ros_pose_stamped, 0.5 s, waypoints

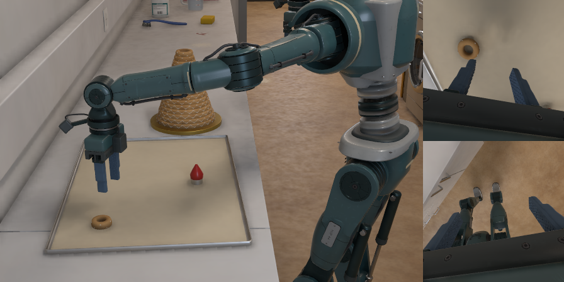R 313 -161 222, 0 0 -100, 0 -100 0, 110. L 341 693 88, 0 -1 -100, 32 -95 1, 57. Base. Camera -583 1612 689, 53 -76 -37, -82 -57 -1
right_pose: {position: {x: 0.3135, y: -0.1606, z: 0.2217}, orientation: {x: -1.000, y: 0.000, z: 0.000, w: 0.000}}
right_gripper: {position: 0.1100}
left_pose: {position: {x: 0.3409, y: 0.6935, z: 0.0881}, orientation: {x: 0.987, y: 0.162, z: -0.001, w: 0.004}}
left_gripper: {position: 0.0565}
base: {forward: 0.0000, left: 0.0000, turn_left: 0.000}

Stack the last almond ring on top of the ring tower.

right_pose: {position: {x: 0.3137, y: -0.1606, z: 0.2216}, orientation: {x: -1.000, y: 0.000, z: 0.000, w: 0.000}}
left_pose: {position: {x: 0.3218, y: 0.7447, z: 0.0378}, orientation: {x: 0.986, y: 0.168, z: 0.000, w: 0.000}}
base: {forward: -0.0003, left: 0.0000, turn_left: 0.000}
